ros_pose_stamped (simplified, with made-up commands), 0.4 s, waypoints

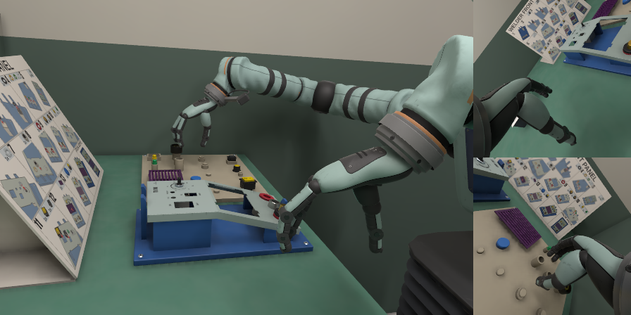R 644 -391 71, 5 1 -100, 98 21 5, 42, tips 13 12 105, 20 66 105, 5 67 105. L 503 132 104, 0 0 -100, -99 15 0, 81, tips 13 10 103, 17 -88 105, 3 -88 105. Base. Camera 661 447 294, -15 -94 -29, -99 13 7
right_pose: {position: {x: 0.6444, y: -0.3905, z: 0.0708}, orientation: {x: 0.630, y: 0.776, z: 0.019, w: 0.019}}
right_gripper: {position: 0.0420}
right_thumb: {thumb_x: 0.0125, thumb_y: 0.0118, thumb_z: 0.1048}
right_index: {index_x: 0.0202, index_y: 0.0663, index_z: 0.1053}
right_middle: {middle_x: 0.0050, middle_y: 0.0665, middle_z: 0.1055}
left_pose: {position: {x: 0.5032, y: 0.1318, z: 0.1037}, orientation: {x: -0.652, y: 0.758, z: -0.003, w: 0.000}}
left_gripper: {position: 0.0806}
left_thumb: {thumb_x: 0.0128, thumb_y: 0.0096, thumb_z: 0.1032}
left_index: {index_x: 0.0172, index_y: -0.0881, index_z: 0.1046}
left_middle: {middle_x: 0.0032, middle_y: -0.0882, middle_z: 0.1050}
base: {forward: 0.0000, left: 0.0000, turn_left: 0.000}

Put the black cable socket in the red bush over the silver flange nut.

right_pose: {position: {x: 0.6868, y: -0.4768, z: 0.0700}, orientation: {x: 0.667, y: 0.745, z: -0.001, w: 0.000}}
right_thumb: {thumb_x: 0.0126, thumb_y: 0.0116, thumb_z: 0.1048}
right_index: {index_x: 0.0203, index_y: 0.0664, index_z: 0.1052}
right_middle: {middle_x: 0.0050, middle_y: 0.0661, middle_z: 0.1054}
left_pose: {position: {x: 0.5034, y: 0.1320, z: 0.1035}, orientation: {x: -0.652, y: 0.758, z: -0.003, w: 0.000}}
left_thumb: {thumb_x: 0.0126, thumb_y: 0.0104, thumb_z: 0.1031}
left_index: {index_x: 0.0173, index_y: -0.0881, index_z: 0.1046}
left_middle: {middle_x: 0.0033, middle_y: -0.0883, middle_z: 0.1049}
